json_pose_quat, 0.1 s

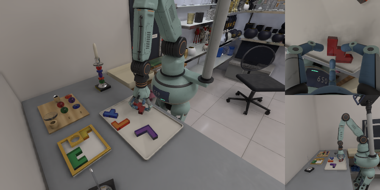R 289 38 27, -1 0 -100, 3 -100 0, 49, tips 0 -33 133, 28 16 133, -28 16 134. Base. Camera 696 496 542, -55 -61 -57, -74 68 -2
{"arm": {"position": [0.289, 0.038, 0.027], "rotation": [0.001, 1.000, 0.013, -0.005], "gripper": 0.049, "thumb": [0.000, -0.033, 0.133], "index": [0.028, 0.016, 0.133], "middle": [-0.028, 0.016, 0.134]}, "base": [0.000, 0.000, 0.000]}

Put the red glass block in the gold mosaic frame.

{"arm": {"position": [0.289, 0.039, 0.017], "rotation": [0.001, 1.000, 0.014, -0.004], "thumb": [0.000, -0.032, 0.134]}}
